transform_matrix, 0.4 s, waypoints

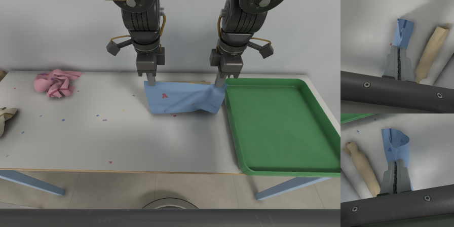R 504 -154 196, 4 0 -100, -100 2 -4, 2. L 508 59 198, 4 -1 -100, 100 -2 4, 2. Base. Head 0 55. Camera 122 0 568, 57 0 -82, 0 -100 0
right matrix: -0.021 -0.999 0.036 0.504 -1.000 0.021 0.000 -0.154 -0.001 -0.036 -0.999 0.196; gripper: 0.002
left matrix: 0.019 0.999 0.039 0.508 1.000 -0.019 -0.006 0.059 -0.005 0.039 -0.999 0.198; gripper: 0.002
base: 0.000 0.000 0.000
head: 0.001 0.959

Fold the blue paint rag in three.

right matrix: -0.020 -0.999 0.025 0.473 -1.000 0.020 0.001 -0.154 -0.001 -0.025 -1.000 0.173; gripper: 0.003
left matrix: 0.019 1.000 0.025 0.477 1.000 -0.019 0.002 0.060 0.003 0.025 -1.000 0.176; gripper: 0.003
